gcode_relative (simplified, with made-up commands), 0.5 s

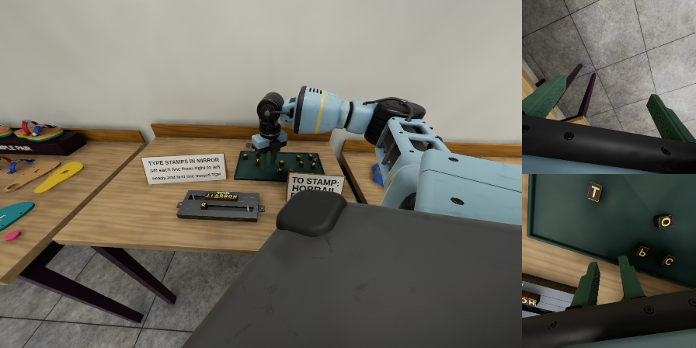R 451 -486 71, 1 0 -100, -39 -92 -1, 27. L 418 285 313, 0 0 -100, 0 100 0, 110. Base. Head -52 41. Camera 161 -67 468, 46 -59 -66, -79 -61 0

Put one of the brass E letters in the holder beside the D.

T1 G91 G1 X-32.0 Y-124.5 Z-9.9 A0.2 B-0.1 C-28.1 S27.1
